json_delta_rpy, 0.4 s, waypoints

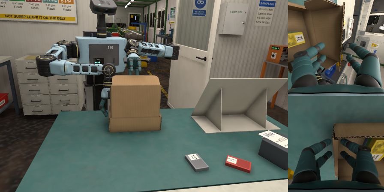R 489 -68 910, 17 -4 -98, 27 96 1, 21, tips 19 -19 130, 19 19 130, -19 20 131, -19 -19 131. L 544 42 1115, 83 -23 -50, 49 -14 86, 58, tips 19 39 131, 19 -35 131, -19 -35 131, -19 36 131. Base. Camera 1412 -312 1347, -85 40 -34, 41 91 4

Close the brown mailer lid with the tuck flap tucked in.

{"right": {"position": {"x": -8.2, "y": -19.8, "z": 58.9}, "rotation": {"roll": 6.8, "pitch": -0.7, "yaw": 0.2}, "grip": 0.10, "thumb": {"thumb_x": 0.0, "thumb_y": 5.7, "thumb_z": 0.5}, "index": {"index_x": 0.0, "index_y": -6.0, "index_z": 0.7}, "middle": {"middle_x": 0.0, "middle_y": -5.8, "middle_z": 0.2}, "ring": {"ring_x": 0.0, "ring_y": 5.6, "ring_z": 0.0}}, "left": {"position": {"x": 24.8, "y": -14.7, "z": 35.0}, "rotation": {"roll": 5.9, "pitch": 21.1, "yaw": 0.8}, "thumb": {"thumb_x": 0.0, "thumb_y": -1.6, "thumb_z": 0.4}, "index": {"index_x": 0.0, "index_y": -1.3, "index_z": -0.3}, "middle": {"middle_x": 0.0, "middle_y": -1.3, "middle_z": -0.3}, "ring": {"ring_x": 0.0, "ring_y": 0.8, "ring_z": 0.0}}}
